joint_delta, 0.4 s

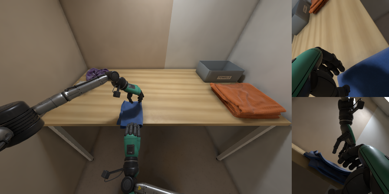R joints 19 11 -78 90 -87 -76 100, 420 84 8, 88 2 -47, 47 3 88, 58, tips 15 10 124, 21 83 125, 4 83 126, -13 84 122, -28 86 109. L joints 76 34 -74 77 92 -58 -45, 587 66 78, 11 3 -99, -21 98 0, 30, tips 15 -24 124, 21 -69 126, 4 -69 125, -13 -69 122, -28 -72 109. Torso joints 248. Base. Head 0 34. Camera 141 0 508, 75 0 -66, 0 -100 0

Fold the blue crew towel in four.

R520493504481516509507491t500505500i500495500m500494500r500495500l500495500 L500499500498500500499501t500500500i500500500m500500500r500500500l500500500 B500500500 E500500
